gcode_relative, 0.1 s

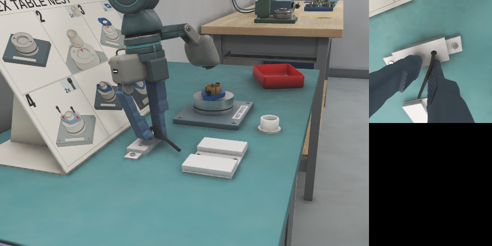R 531 374 24, -15 -1 -99, -17 -98 3, 15. Camera 19 829 297, 65 -67 -35, -72 -69 -2

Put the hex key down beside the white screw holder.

G91 G1 X1.3 Y-0.4 Z6.6
